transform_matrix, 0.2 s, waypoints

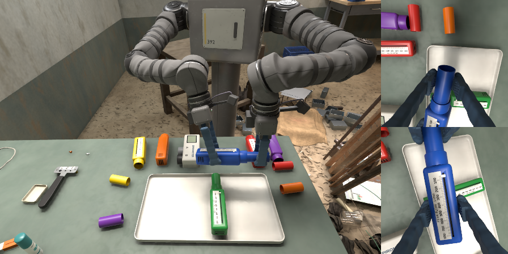R 619 109 144, 26 33 -91, 93 17 33, 43. L 593 235 154, -2 6 -100, 98 21 -1, 27. Camera 1073 225 609, -74 -31 -60, -35 94 -6
right matrix: -0.265 0.930 0.256 0.619 0.927 0.172 0.334 0.109 0.267 0.325 -0.907 0.144; gripper: 0.043
left matrix: -0.208 0.978 -0.019 0.593 0.976 0.208 0.058 0.235 0.061 -0.007 -0.998 0.154; gripper: 0.027

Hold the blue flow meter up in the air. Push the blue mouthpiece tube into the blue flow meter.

right matrix: -0.265 0.930 0.255 0.619 0.926 0.172 0.335 0.109 0.267 0.325 -0.907 0.145; gripper: 0.030
left matrix: -0.208 0.978 -0.019 0.595 0.976 0.208 0.058 0.225 0.061 -0.007 -0.998 0.153; gripper: 0.015
